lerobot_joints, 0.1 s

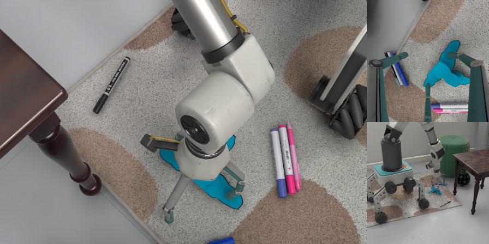R joints 54 7 -96 57 18 -50 -95, 499 27 41, 15 0 -99, -99 1 -15, 122, tips 0 -68 200, 59 34 200, -57 33 200. Torso joints 32. Base. Camera 662 149 916, -27 -23 -93, -60 80 -2
{"j1.pos": 53.5, "j2.pos": 6.9, "j3.pos": -96.2, "j4.pos": 56.8, "j5.pos": 17.7, "j6.pos": -50.0, "j7.pos": -94.6, "grip.pos": 70, "thumb_x.pos": 0.0, "thumb_y.pos": -68.1, "thumb_z.pos": 200.2, "index_x.pos": 59.2, "index_y.pos": 34.2, "index_z.pos": 200.4, "middle_x.pos": -56.9, "middle_y.pos": 32.9, "middle_z.pos": 200.1, "t1.pos": 31.8, "forward.pos": 0.0, "left.pos": 0.0, "turn_left.pos": 0.0}

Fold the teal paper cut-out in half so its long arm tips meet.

{"j1.pos": 53.1, "j2.pos": 5.0, "j3.pos": -96.6, "j4.pos": 52.5, "j5.pos": 18.1, "j6.pos": -47.5, "j7.pos": -95.1, "grip.pos": 74, "thumb_x.pos": 0.0, "thumb_y.pos": -71.2, "thumb_z.pos": 198.6, "index_x.pos": 61.3, "index_y.pos": 35.2, "index_z.pos": 199.8, "middle_x.pos": -62.1, "middle_y.pos": 35.2, "middle_z.pos": 199.5, "t1.pos": 31.8, "forward.pos": -0.2, "left.pos": 0.0, "turn_left.pos": 0.0}
